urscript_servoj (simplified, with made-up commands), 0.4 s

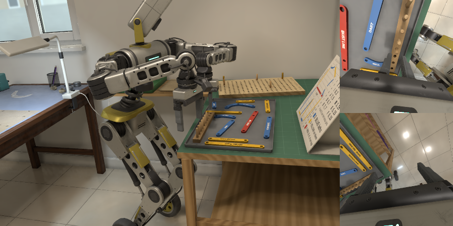R joints 90 53 -76 87 89 -104 33, 490 -310 163, 0 0 -100, 0 -100 0, 110. L joints 84 22 -84 111 -94 95 15, 359 29 87, 0 0 -100, -96 -29 0, 26. Torso joints 308. Base. Camera 1038 -1152 564, -56 75 -34, 82 57 -9
right: servoj([1.5649, 0.9238, -1.3298, 1.5104, 1.5522, -1.8066, 0.5835])
right: rq_move(0)
left: servoj([1.4615, 0.3834, -1.4740, 1.9387, -1.6473, 1.6605, 0.2684])
left: rq_move(196)
set_torso([0.308])
set_base([0.000, 0.000, 0.0000])

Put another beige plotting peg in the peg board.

left: servoj([1.4559, 0.3688, -1.4785, 1.9277, -1.6570, 1.6533, 0.2714])
set_base([0.000, 0.000, 0.0006])
